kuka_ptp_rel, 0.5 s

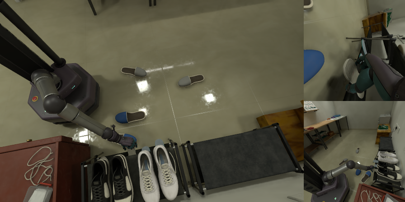R joints 6 69 11 73 -33 -11 -36, 760 41 173, 48 -34 -81, 60 80 1, 47, tips 15 4 125, 15 89 125, 6 44 74, -10 40 66, -21 39 60. Torso joints 79. Base. Camera 954 119 1308, -26 25 -93, 76 65 -3

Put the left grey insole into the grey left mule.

PTP_REL {A1 0.08, A2 0.18, A3 0.23, A4 -0.42, A5 -0.19, A6 0.30, A7 0.03}
GRIP(22.1)
SET_thumb({thumb_x 0.0, thumb_y 14.9, thumb_z 0.1})
SET_index({index_x 0.1, index_y -16.2, index_z 0.1})
